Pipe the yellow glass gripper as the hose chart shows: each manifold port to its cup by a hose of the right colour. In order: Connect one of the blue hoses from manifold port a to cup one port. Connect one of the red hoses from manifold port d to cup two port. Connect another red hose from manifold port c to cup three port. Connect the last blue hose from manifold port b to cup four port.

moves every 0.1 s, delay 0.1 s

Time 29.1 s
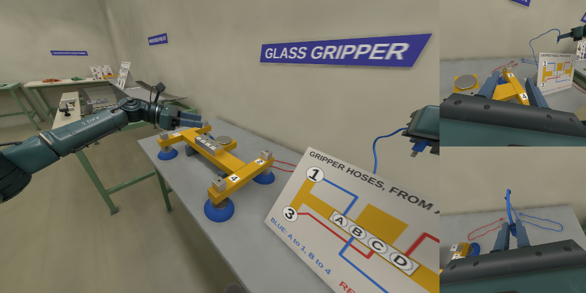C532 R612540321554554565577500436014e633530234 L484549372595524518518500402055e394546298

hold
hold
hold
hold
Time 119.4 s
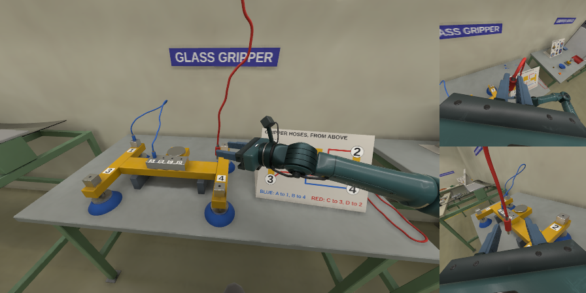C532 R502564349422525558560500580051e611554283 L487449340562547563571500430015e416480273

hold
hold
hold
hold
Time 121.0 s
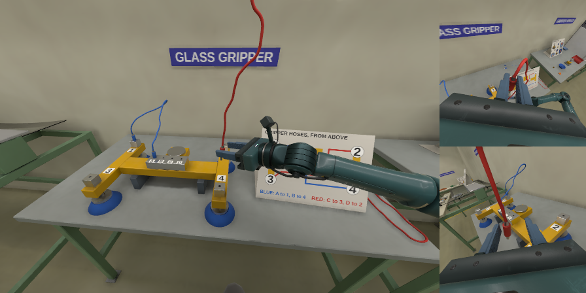C532 R502564349422525558560500580051e611554283 L487449340562547563571500430015e416480273

hold
hold
hold
hold
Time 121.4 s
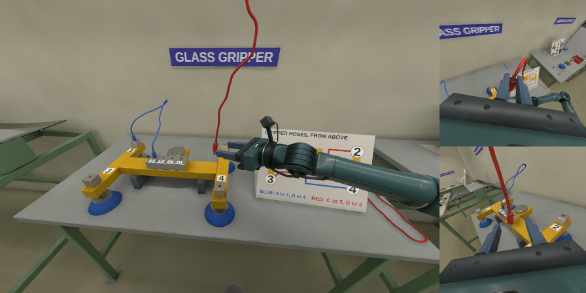C532 R502564349422525558560500580051e611554283 L487449340562547563571500430015e416480273

hold
hold
hold
hold
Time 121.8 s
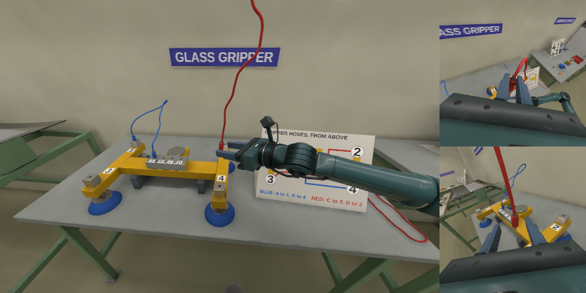C532 R502564349422525558560500580051e611554283 L487449340562547563571500430015e416480273

hold
hold
hold
hold
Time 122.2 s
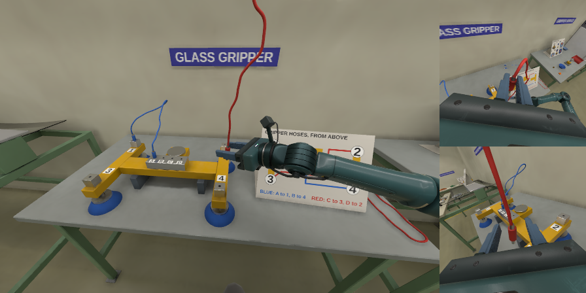C532 R502564349422525558560500580051e611554283 L487449340562547563571500430015e416480273

hold
hold
hold
hold
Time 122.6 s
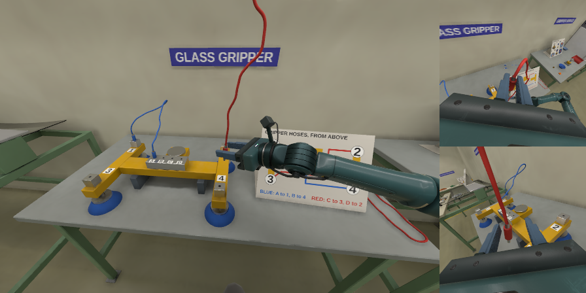C532 R502564349422525558560500580051e611554283 L487449340562547563571500430015e416480273

hold
hold
hold
hold
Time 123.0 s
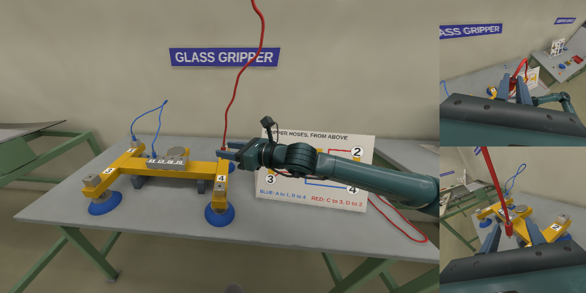C532 R502564349422525558560500580051e611554283 L487449340562547563571500430015e416480273

hold
hold
hold
hold
hold
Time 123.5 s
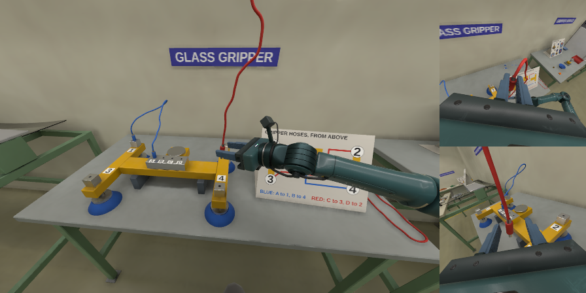C532 R502564349422525558560500580051e611554283 L487449340562547563571500430015e416480273

R494500498498500497484
R489499497497500495460
R490499498498500496460
R497500499499500498460
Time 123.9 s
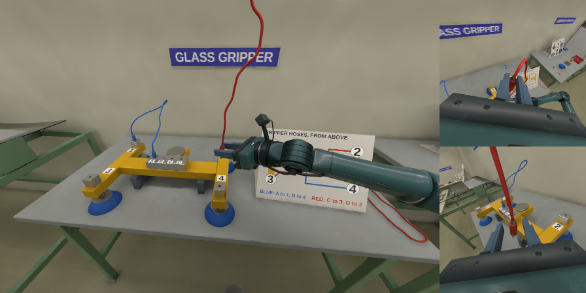C532 R499564349423530557560500580030e609552285 L487449340562547563571500430015e416480273

R500500500
hold
hold
R500500501 L499502501
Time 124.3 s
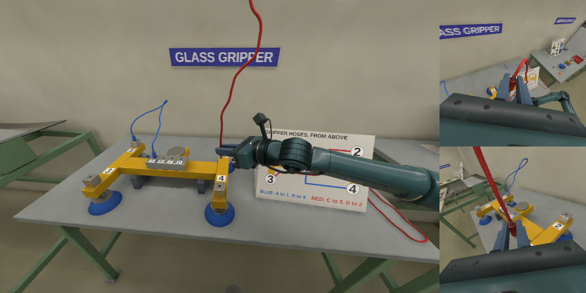C532 R499564349424530557560500580014e609551286 L487449340562547563571500430015e416480273

R502498505500502501500 L495513503
R503497510500503501500 L489528506501500499500
R503496513500504501500 L482543509502500498500e456524498
R503495514500504500500 L478552510502501497500e452530496
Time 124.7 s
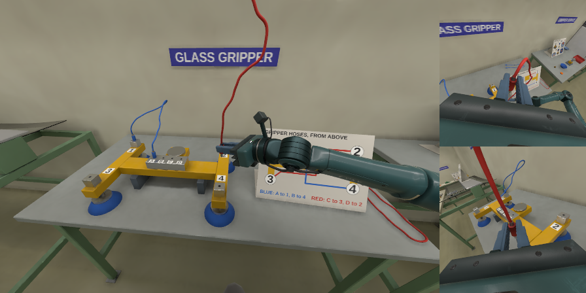C532 R500563352425529559562500578014e608552286 L483459342562545564572500430015e405486273

R504496513500504500500 L477557510502501497500
R504496513501504500500 L477558510502500498500
R504495515501505501500 L478558510502500498500
R505494517501506501500 L478557510502500498500
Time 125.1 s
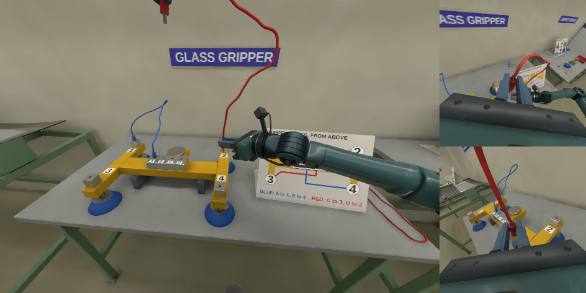C532 R501561358429529564567500574014e607552288 L473483346564540565571500430015e388501271

R506494519500506501500e494498505 L477557510502501498500
R506494521500506501500e493496506 L477557511502501498500
R506493521501506500500 L477557511503500497500
R507493521501507500500 L477557510503500497500e480534485
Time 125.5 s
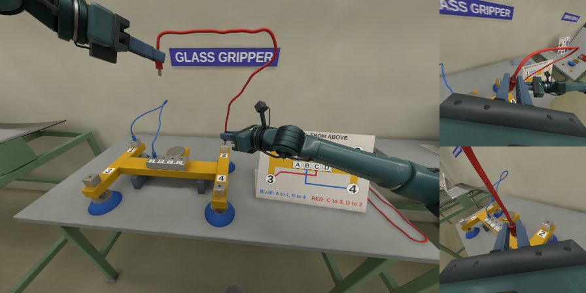C532 R504558366434528570573500568014e604551290 L464506351566535567571500430015e377517268

R507493519501507501500 L477557510502500498500
R505494517501506501500 L477556510502500498500
R504496514500504501500 L478557510502500498500
R503496512500503500500 L478557510502500498500
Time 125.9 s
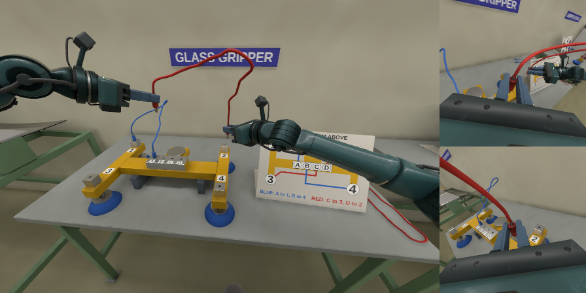C532 R506556373440527576578500562014e601552291 L454530355567531568571500430015e370531261

R503496510501503500500 L479554509502500498500
R504497509501503500500 L480549508502500498500
R503497509500503501500 L483539507
R503497509500503500500 L488529506501500499500
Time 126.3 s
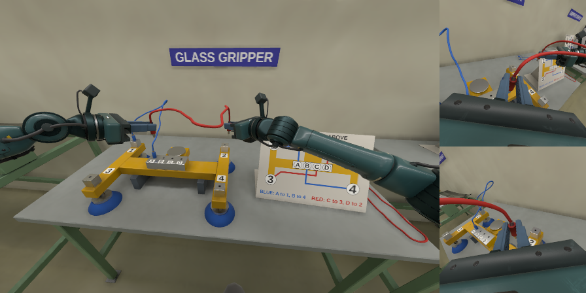C532 R507555377443526578581500559014e600552293 L446550358568527568571500430015e368539257

R502498506500502500500 L493515503
L498505501
hold
hold
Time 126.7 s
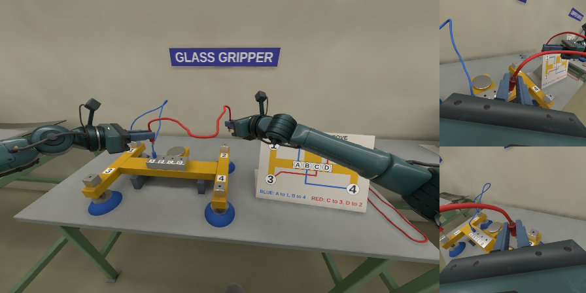C532 R508554379445526579582500557014e599552293 L444554359568526569571500430015e368540257

L500500500
hold
hold
hold
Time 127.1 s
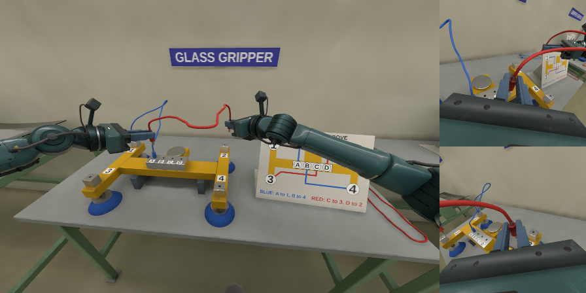C532 R508554379445526579582500557014e599552293 L444554359568526569571500430015e368540257

hold
hold
hold
hold
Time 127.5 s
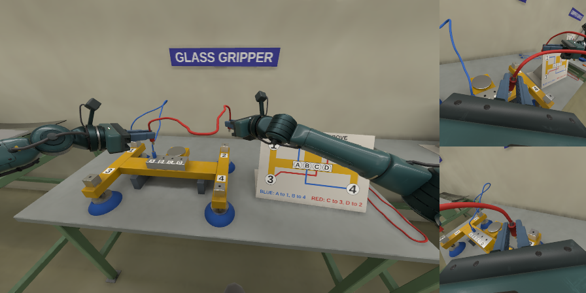C532 R508554379445526579582500557014e599552293 L444554359568526569571500430015e368540257

R499509512494500496500 L506507509
R499518525489500493500 L512514519
R498526539487499491500e472476517 L517521529
R498532546488499492500e463483519 L518524532
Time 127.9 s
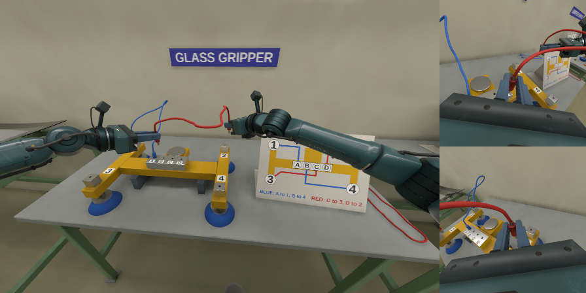C532 R507561388447540575582500558014e593546297 L449559366568526568571500430015e371539265

R499532549 L519528533
R499533547499500500500 L518531532501500500500
R498533540506500504500 L516532527
R498533531511501507500 L512533521
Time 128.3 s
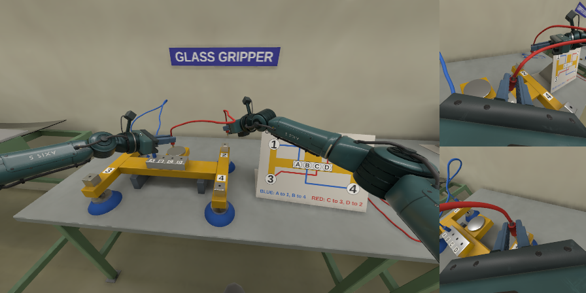C532 R507573407447543573581500558014e576550303 L456571379568526568571500429015e378545279

R499530518512501508500 L506529512
R501524508511501508500 L502524504
R501514502507501505500 L500513500
hold
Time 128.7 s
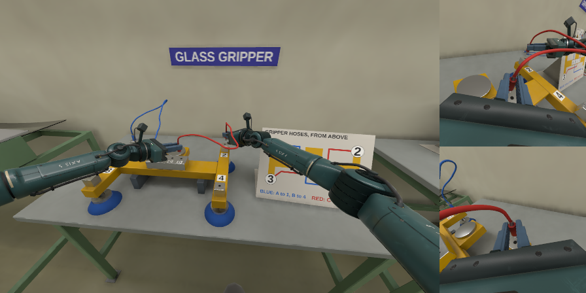C532 R507583412445526579582500557014e572562302 L458581382568526569571500430015e380553282

hold
hold
hold
hold
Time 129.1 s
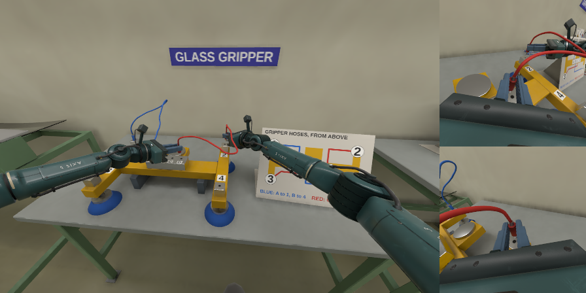C532 R507583412445526579582500557014e572562302 L458581382568526569571500430015e380553282

hold
hold
hold
hold
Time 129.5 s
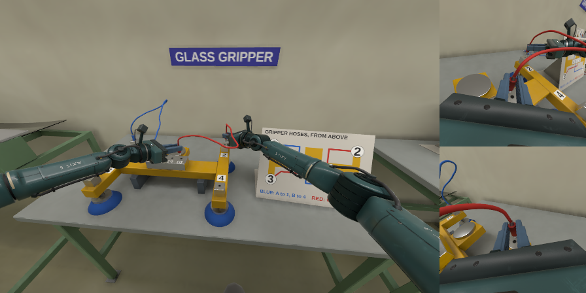C532 R507583412445526579582500557014e572562302 L458581382568526569571500430015e380553282

hold
hold
hold
hold
